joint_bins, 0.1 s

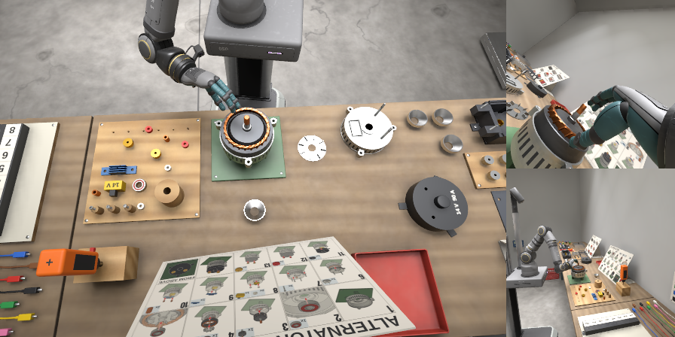R joints 10 30 -23 127 -82 -93 28, 440 10 144, 42 61 -67, 42 52 74, 62, tips 13 2 106, 19 78 107, 4 75 106. Torso joints 571. Base. Camera 784 94 674, -35 -2 -94, -9 100 1

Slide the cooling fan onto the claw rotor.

128 128 128 128 128 128 128 255 128 128 128 128 128 128 128 128 128 128 128 128 128
